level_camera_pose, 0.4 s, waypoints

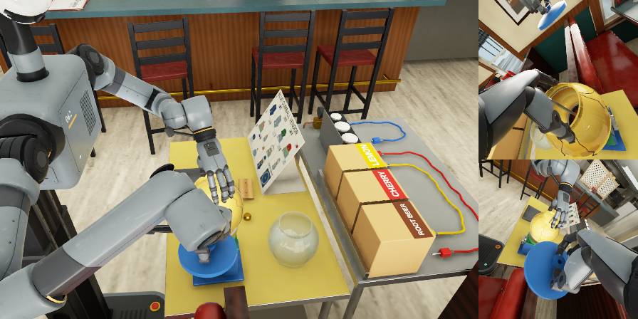R -58 609 472, -1 100 0, 20 0 98, 14, tips 16 25 108, 26 67 110, 6 45 64, -14 43 56. L -76 715 762, 1 100 -4, -47 4 88, 96, tips 16 13 122, 29 -108 122, 6 -108 123, -18 -103 121. Base. Camera 1077, 0 63 78, 100 -1 0
R486652368499600500520500598014t500500500i500500500m500500500r500500500 L481679441501600496453504588096t500500500i500500500m500500500r500500500 B500500500

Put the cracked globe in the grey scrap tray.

R486652368499600500520500598000t505520492i498478486r500500501 L481656441502600496453504588090t505461503i498523505m500511501
